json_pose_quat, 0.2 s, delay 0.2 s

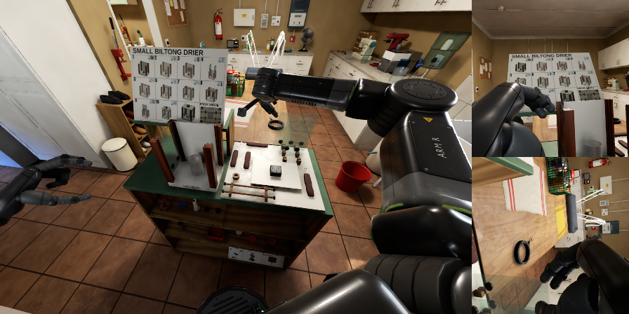R 587 -374 276, 4 -63 -77, 100 -1 6, 22, tips 15 28 125, 24 65 126, 6 66 125, -10 40 66, -22 39 60. L 441 249 263, 25 -83 -50, -73 18 -66, 69, tips 15 -5 125, 23 -89 126, 7 -89 126, -10 -40 66, -21 -39 60. Base. Head -20 42. Camera 71 -28 576, 70 -25 -67, -34 -94 0
{"right": {"position": [0.587, -0.374, 0.276], "rotation": [0.256, 0.676, 0.656, -0.218], "gripper": 0.022, "thumb": [0.015, 0.028, 0.125], "index": [0.024, 0.065, 0.126], "middle": [0.006, 0.066, 0.125], "ring": [-0.010, 0.040, 0.066], "little": [-0.022, 0.039, 0.060]}, "left": {"position": [0.441, 0.249, 0.263], "rotation": [0.101, 0.412, -0.762, 0.489], "gripper": 0.069, "thumb": [0.015, -0.005, 0.125], "index": [0.023, -0.089, 0.126], "middle": [0.007, -0.089, 0.126], "ring": [-0.010, -0.040, 0.066], "little": [-0.021, -0.039, 0.060]}, "base": [0.000, 0.000, 0.000], "head": [-0.342, 0.737]}

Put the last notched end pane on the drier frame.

{"right": {"position": [0.572, -0.481, 0.271], "rotation": [0.225, 0.766, 0.543, -0.260], "gripper": 0.023, "index": [0.023, 0.066, 0.126], "little": [-0.021, 0.039, 0.060]}, "left": {"position": [0.441, 0.249, 0.264], "little": [-0.022, -0.039, 0.059]}, "head": [-0.340, 0.736]}
